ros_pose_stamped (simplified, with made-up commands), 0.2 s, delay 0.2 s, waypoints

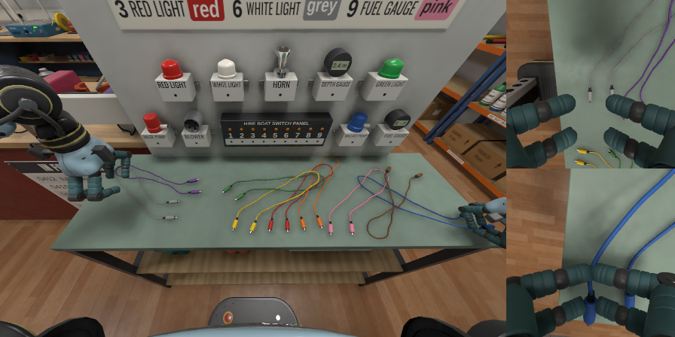R 321 -639 21, 0 0 -100, 98 19 0, 0, tips 19 -6 108, 19 7 108, -19 11 108, -19 -12 108. L 369 325 173, 0 0 -100, 100 1 0, 25, tips 19 20 109, 19 -21 109, -19 -21 109, -19 21 109. Base. Head 0 48. Camera 131 -2 502, 67 0 -74, 0 -100 0
right_pose: {position: {x: 0.3212, y: -0.6387, z: 0.0210}, orientation: {x: 0.638, y: 0.770, z: -0.002, w: 0.001}}
right_gripper: {position: 0.0000}
right_thumb: {thumb_x: 0.0186, thumb_y: -0.0056, thumb_z: 0.1079}
right_index: {index_x: 0.0186, index_y: 0.0069, index_z: 0.1078}
right_middle: {middle_x: -0.0186, middle_y: 0.0110, middle_z: 0.1077}
right_ring: {ring_x: -0.0186, ring_y: -0.0116, ring_z: 0.1076}
left_pose: {position: {x: 0.3694, y: 0.3249, z: 0.1726}, orientation: {x: 0.705, y: 0.709, z: -0.001, w: 0.001}}
left_gripper: {position: 0.0247}
left_thumb: {thumb_x: 0.0186, thumb_y: 0.0203, thumb_z: 0.1092}
left_index: {index_x: 0.0186, index_y: -0.0206, index_z: 0.1088}
left_middle: {middle_x: -0.0186, middle_y: -0.0205, middle_z: 0.1088}
left_ring: {ring_x: -0.0186, ring_y: 0.0206, ring_z: 0.1088}
base: {forward: 0.0000, left: 0.0000, turn_left: 0.000}
head: {pan: -0.001, tilt: 0.838}

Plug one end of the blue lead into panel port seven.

right_pose: {position: {x: 0.3490, y: -0.5467, z: 0.0698}, orientation: {x: 0.544, y: 0.839, z: -0.002, w: 0.002}}
right_gripper: {position: 0.0001}
right_thumb: {thumb_x: 0.0186, thumb_y: 0.0013, thumb_z: 0.1028}
right_index: {index_x: 0.0186, index_y: -0.0043, index_z: 0.0998}
right_middle: {middle_x: -0.0186, middle_y: 0.0007, middle_z: 0.1004}
right_ring: {ring_x: -0.0186, ring_y: -0.0009, ring_z: 0.1003}
left_pose: {position: {x: 0.3694, y: 0.3262, z: 0.1722}, orientation: {x: 0.709, y: 0.705, z: -0.002, w: 0.002}}
left_gripper: {position: 0.0241}
left_thumb: {thumb_x: 0.0186, thumb_y: 0.0203, thumb_z: 0.1093}
left_index: {index_x: 0.0186, index_y: -0.0201, index_z: 0.1094}
left_middle: {middle_x: -0.0186, middle_y: -0.0201, middle_z: 0.1094}
left_ring: {ring_x: -0.0186, ring_y: 0.0201, ring_z: 0.1094}
base: {forward: -0.0002, left: -0.0001, turn_left: 0.000}
head: {pan: -0.018, tilt: 0.828}
